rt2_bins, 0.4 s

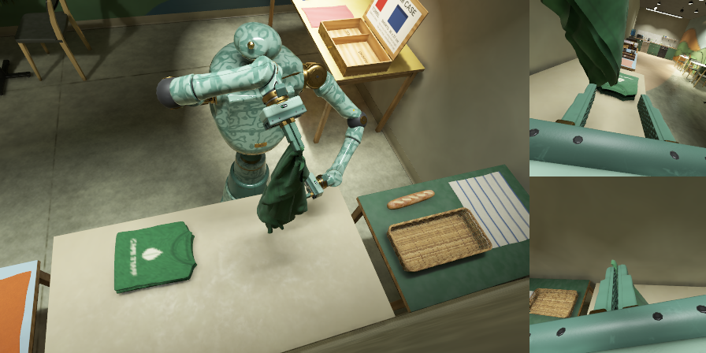R 525 -38 1660, 88 22 -42, 24 -97 0, 4. L 399 88 1103, 16 -99 -4, -99 -16 1, 58. Base. Camera 945 -298 2293, -47 20 -86, 27 96 8

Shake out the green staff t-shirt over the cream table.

0 128 128 128 128 128 128 255 137 91 126 127 128 127 128 128 128 128
